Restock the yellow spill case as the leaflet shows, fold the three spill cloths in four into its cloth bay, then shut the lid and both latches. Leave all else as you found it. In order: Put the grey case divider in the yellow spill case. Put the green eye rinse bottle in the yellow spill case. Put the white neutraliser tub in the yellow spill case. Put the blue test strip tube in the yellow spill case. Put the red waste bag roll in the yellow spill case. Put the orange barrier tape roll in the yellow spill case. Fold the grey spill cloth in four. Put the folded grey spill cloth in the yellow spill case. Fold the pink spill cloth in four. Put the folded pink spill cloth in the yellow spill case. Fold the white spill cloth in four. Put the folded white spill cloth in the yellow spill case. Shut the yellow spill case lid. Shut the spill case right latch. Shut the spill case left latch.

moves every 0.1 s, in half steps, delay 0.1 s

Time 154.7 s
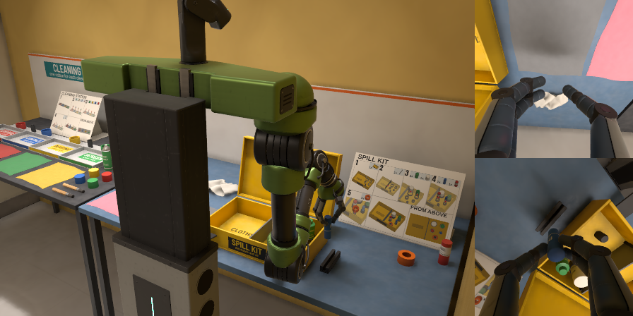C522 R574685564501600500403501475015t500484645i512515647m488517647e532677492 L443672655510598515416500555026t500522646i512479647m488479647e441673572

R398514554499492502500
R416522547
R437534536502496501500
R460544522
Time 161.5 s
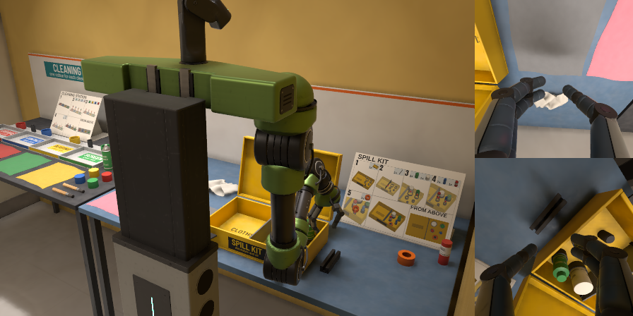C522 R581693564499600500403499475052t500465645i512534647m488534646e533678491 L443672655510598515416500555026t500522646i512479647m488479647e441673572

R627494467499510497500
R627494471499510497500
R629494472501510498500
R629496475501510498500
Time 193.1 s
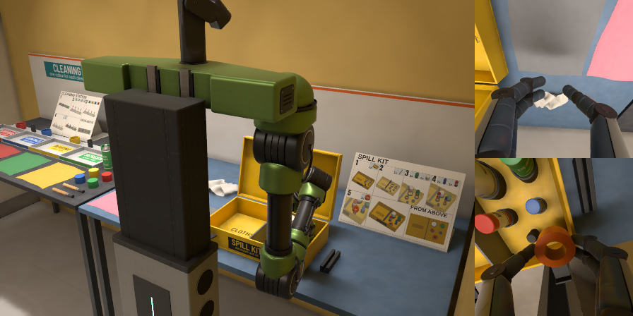C522 R547696561501600499572499431050t500467645i512533646m488534647e527678479 L443673655510598515416500555026t500522646i512479647m488479647e441673572

R433526538502478501500
R458536525
R477544514
R491546504
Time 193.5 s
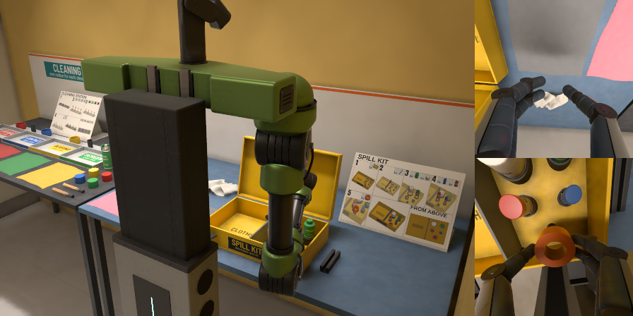C522 R538700566501600500578499438050t500467645i512533646m488534647e527678479 L443673655510598515416500555026t500522646i512479647m488479647e441673572

R497544501
R499534497
R499524497
R499514497
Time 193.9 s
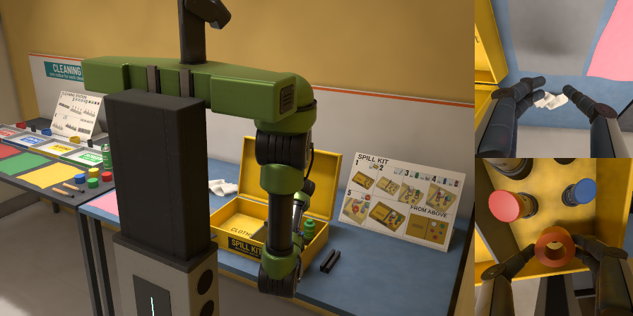C522 R538707566500600500579500438050t500467645i512533646m488534647e527678477 L443673655510598515416500555026t500522646i512479647m488479647e441673572

hold
hold
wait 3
R501500498
R500504500
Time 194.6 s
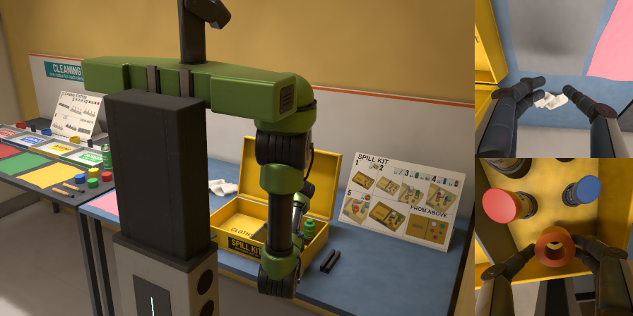C522 R538707566500600500579500438050t500467645i512533646m488534647e527678477 L443673655510598515416500555026t500522646i512479647m488479647e441673572

R502508501
R502514501
R500520500
R501524498
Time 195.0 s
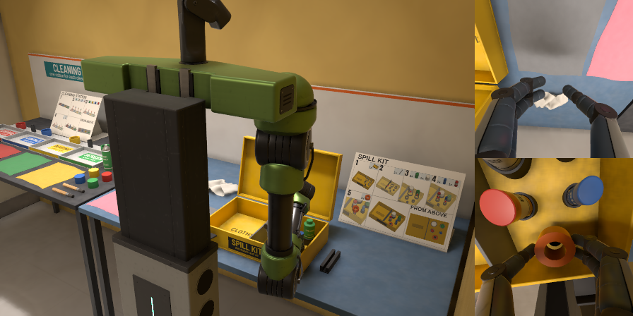C522 R538709567500600500579500438050t500467645i512533646m488534647e527678477 L443673655510598515416500555026t500522646i512479647m488479647e441673572

R499528497
R499528497
R499530497
R499530497
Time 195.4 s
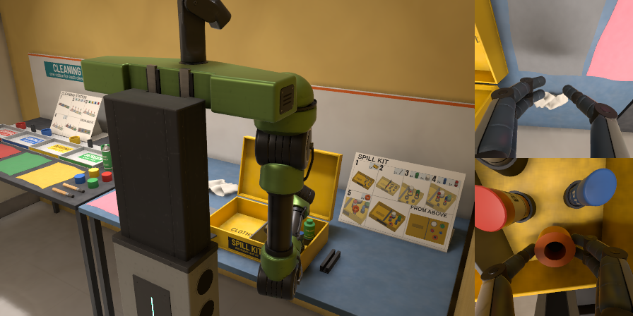C522 R538714567500600500579500438050t500467645i512533646m488534647e526678475 L443673655510598515416500555026t500522646i512479647m488479647e441673572

R499530497
R499528497
R501524498
R501520498
